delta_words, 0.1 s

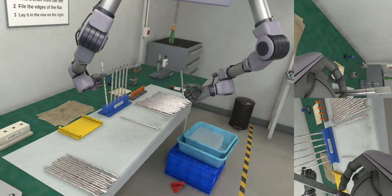R 221 394 1151, -96 -23 -18, -29 84 45, 0, tips 14 33 110, 21 52 110, 5 45 62, -12 43 55, -28 40 51. L -189 417 1294, 68 -17 71, 51 -58 -63, 0, tips 15 -36 109, 21 -53 109, 5 -45 63, -12 -43 56, -28 -40 51. Base. Camera 646, 4 38 93, 99 -11 0

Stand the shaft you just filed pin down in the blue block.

R right 0t502511495i499488491m500500500r500500500l500500500 L right 7 down 3 near 2 tipaway 1 tipleft 1t504490496i499510493m500500500r500501501l500501500 B500500500
